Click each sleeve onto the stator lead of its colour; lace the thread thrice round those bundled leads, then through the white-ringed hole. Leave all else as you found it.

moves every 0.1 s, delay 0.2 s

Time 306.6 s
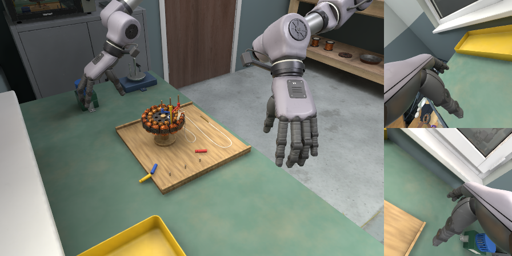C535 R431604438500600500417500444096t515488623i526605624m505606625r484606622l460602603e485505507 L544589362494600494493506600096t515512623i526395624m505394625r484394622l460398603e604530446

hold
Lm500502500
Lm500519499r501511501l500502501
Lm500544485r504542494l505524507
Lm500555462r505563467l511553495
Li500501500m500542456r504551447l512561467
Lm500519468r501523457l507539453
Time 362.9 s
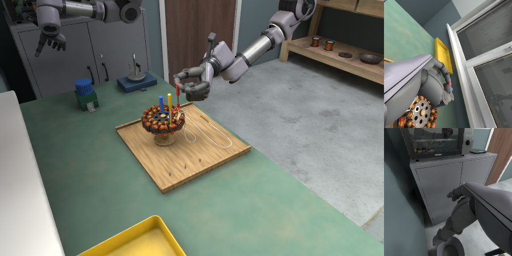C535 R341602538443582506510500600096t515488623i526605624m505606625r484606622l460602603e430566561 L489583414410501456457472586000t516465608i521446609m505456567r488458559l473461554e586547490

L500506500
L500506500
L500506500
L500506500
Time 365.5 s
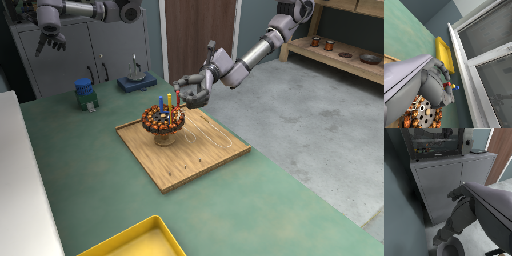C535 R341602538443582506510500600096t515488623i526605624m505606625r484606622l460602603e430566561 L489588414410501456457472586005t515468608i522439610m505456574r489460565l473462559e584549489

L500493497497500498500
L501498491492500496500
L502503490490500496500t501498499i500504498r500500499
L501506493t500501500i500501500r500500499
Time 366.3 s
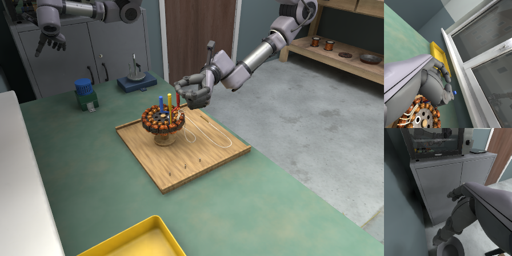C535 R341602538443582506510500600096t515488623i526605624m505606625r484606622l460602603e430566561 L490586411410501456456482588000t517463608i522446609m505456574r489460565l473462559e585550485

L500508501l500500501
L500507502t494503503
hold
Lt492504502
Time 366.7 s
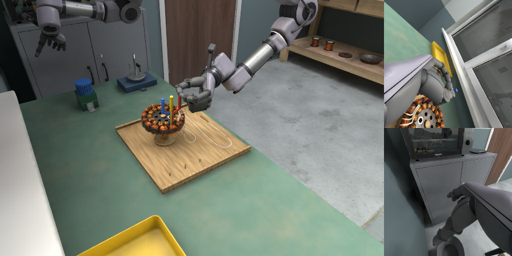C535 R341602538443582505510500600096t515488623i526605624m505606625r484606622l460602603e430566560 L491588410410501456456482588000t520460607i522445609m505456574r489460566l473462560e585550484

L499503502t491504502
L498500502
L497496503t490504501
L497493503t490504501
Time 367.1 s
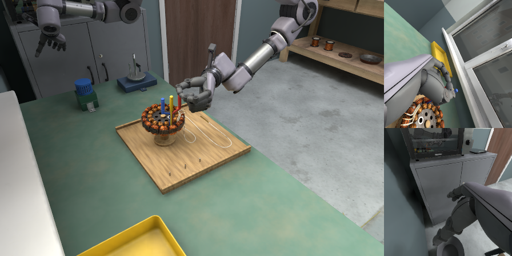C535 R341602538443582505510500600096t515488623i526605624m505606625r484606622l460602603e430566560 L491587410410501456456482588000t519461608i522445609m505456574r489460566l473462560e585550484

L498490502t491503501
L499488501t493502501
L500489501t497501500
Lt503499500
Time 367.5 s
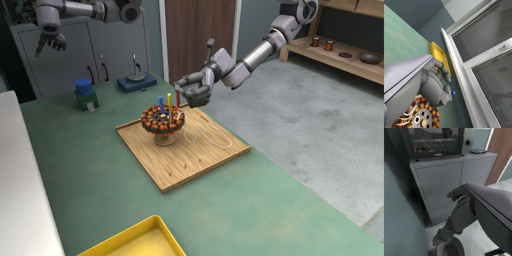C535 R341602538443582506510500600096t515488623i526605624m505606625r484606622l460602603e430566561 L490584411410502456456482588000t510464609i522445609m505456574r489460566l473462560e586549485

Lt506498499
Lt506498499
hold
L500501500501500496500
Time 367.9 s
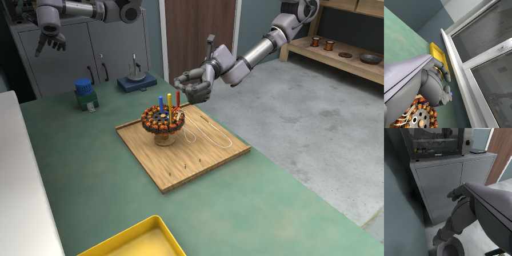C535 R341601538443582506510500600096t515488623i526605624m505606625r484606622l460602603e430566561 L490582411410502456456482588000t513463609i522445609m505456574r489460566l473462560e586548486

L500503500504500490500
L499505500507500485500
L499506500508500484500
L500507500506500487500
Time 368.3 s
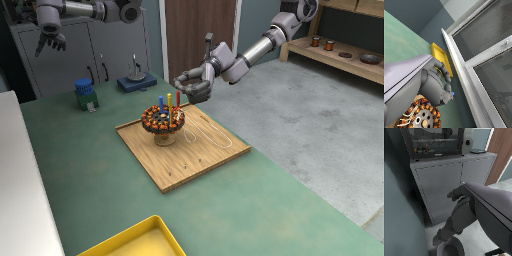C535 R341602538443582506510500600096t515488623i526605624m505606625r484606622l460602603e430566561 L490583411411511456455483588000t515463608i522445609m505456574r489460566l473462560e586548487

L501508500
L501508500
L501509500
L501509500
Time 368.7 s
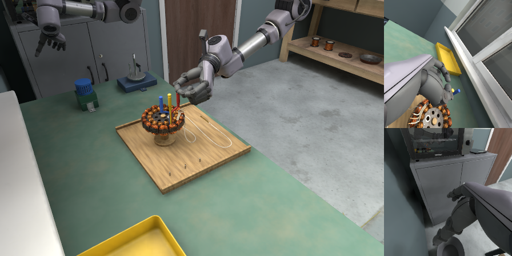C535 R341601538443582506510500600096t515488623i526605624m505606625r484606622l460602603e430566561 L490586411414527458452484586000t516462608i522445609m505456574r489460566l473462560e583548493

L501510500
L500509500t496503502
L500508501t494504503
hold
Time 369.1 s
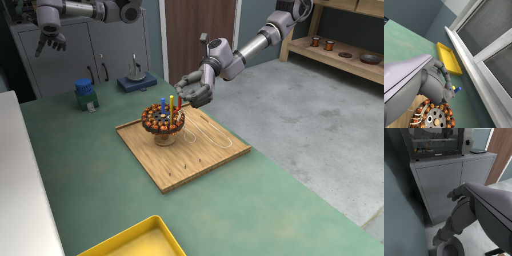C535 R341602538443582505510500600096t515488623i526605624m505606625r484606622l460602603e430566560 L490588410414527457452484586000t520460606i522445609m505456574r489460566l473462560e584548492

Lt492504504
Lt491505504
L499506502
Lt490505503
Lt489505503
Lt488506503
L499505502t487506503
L498501502t486506503
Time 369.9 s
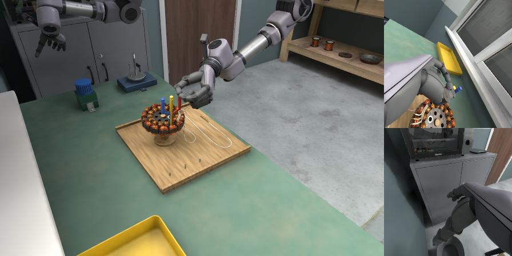C535 R341602537443582505510500600096t515488623i526605624m505606625r484606622l460602603e430566560 L491588410414527457452483586000t520461607i522445609m505456574r489460566l473462560e584548492

L497496503t485506503
L497493503t486506503
L498491503
L498489502t493506503
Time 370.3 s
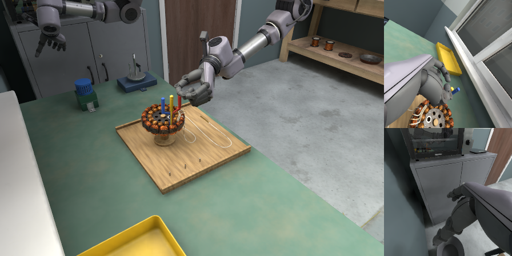C535 R341602538443582505510500600096t515488623i526605624m505606625r484606622l460602603e430566560 L490586411414527458452483586000t513461608i522445609m505456574r489460566l473462560e584548493

L499490501t495504501
Lt502501500
L500498499t509496498
Lt510495498
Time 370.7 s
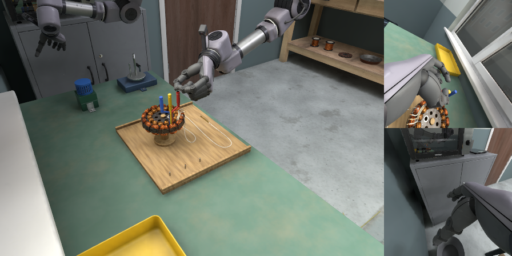C535 R341601538443582506510500600096t515488623i526605624m505606625r484606622l460602603e430566561 L490582411414527458452483586002t504467611i522445609m505456574r489460566l473462560e583547495

Lt508496498
L496491497501500505500t503502499i500496500
L488476491503501513500t502507500i501493501
L483469484508499522500t501508500i501492500
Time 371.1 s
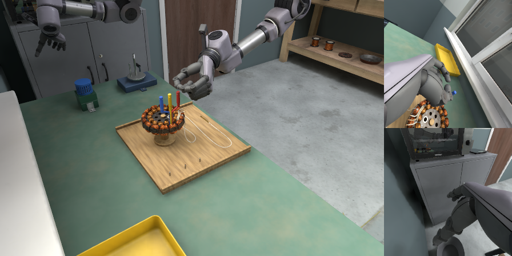C535 R341601538443582506510500600096t515488623i526605624m505606625r484606622l460602603e430566561 L489581411413525457453482586000t515463608i522444609m505456574r489460566l473462560e583547495

L483474478514496529500
L486485475518493531500i500497500
L489494474520492531500
L491498473520490531500t499500500
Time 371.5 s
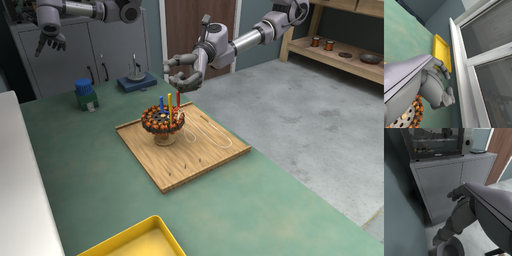C535 R341601538443582506510500600096t515488623i526605624m505606625r484606622l460602603e430566561 L483570404410503457460456581009t516471608i522437609m505456574r489460566l473462560e581551491

L492498471520488531500
L492495471519487530500
L492494472519487530500
L491495475520487530500
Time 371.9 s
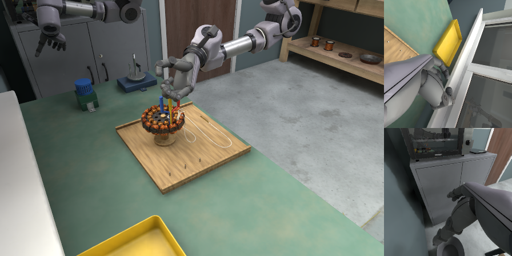C535 R341602538443582506510500600096t515488623i526605624m505606625r484606622l460602603e430566561 L480568391422478441478422558010t515471608i522436610m505456574r489460566l473462560e574558484

L490497478521488530500
L490500482521489530500
L489502485521490531500
L488504488522491530500
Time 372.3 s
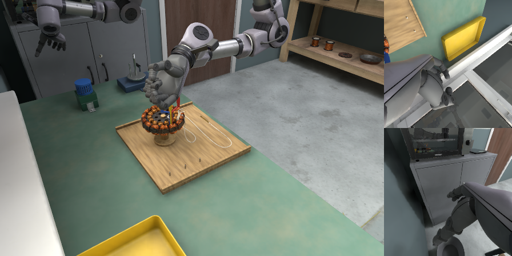C535 R341601538443582506510500600096t515488623i526605624m505606625r484606622l460602603e430566561 L477565381446468422509406532010t515471608i522436610m505456574r489460566l473462560e564565478

L487506491523492529500
L485508494524493530500
L485509497524493529500
L484509499525493528500
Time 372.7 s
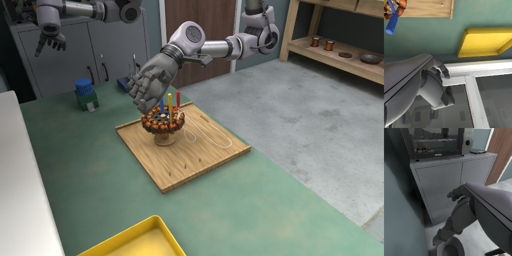C535 R341601538443582506510500600096t515488623i526605624m505606625r484606622l460602603e430566561 L473568375470477407547412506010t515471608i522436610m505456574r489460566l473462560e556569474

L482510501526494528500
L480510503527494527500
L480510506528494526500
L479509509528495525500
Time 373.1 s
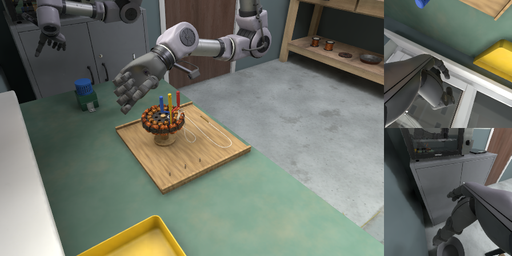C535 R341601538443582506510500600096t515488623i526605624m505606625r484606622l460602603e430566561 L466573375484503401579440485010t515471608i522436610m505456574r489460566l473462560e549571472

L477509511528495525500
L476508513529495525500
L476507516530495523500
L476505518531496522500
